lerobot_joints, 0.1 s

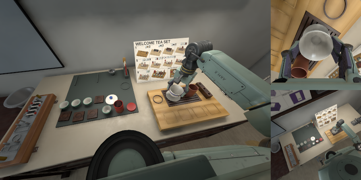R joints 105 102 -78 112 -74 97 -111, 527 -324 111, 0 0 -100, 86 51 0, 77. Torso joints 605. Base. Head -11 50. Camera 231 -15 530, 63 -12 -77, -19 -98 0
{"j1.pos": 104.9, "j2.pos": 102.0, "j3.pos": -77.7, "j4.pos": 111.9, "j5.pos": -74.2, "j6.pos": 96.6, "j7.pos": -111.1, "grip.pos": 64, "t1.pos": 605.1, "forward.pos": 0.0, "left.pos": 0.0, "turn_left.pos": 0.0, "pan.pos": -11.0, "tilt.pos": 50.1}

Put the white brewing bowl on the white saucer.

{"j1.pos": 104.7, "j2.pos": 101.6, "j3.pos": -78.3, "j4.pos": 112.2, "j5.pos": -74.8, "j6.pos": 96.2, "j7.pos": -110.9, "grip.pos": 60, "t1.pos": 605.0, "forward.pos": 0.0, "left.pos": 0.0, "turn_left.pos": 0.0, "pan.pos": -11.0, "tilt.pos": 50.1}
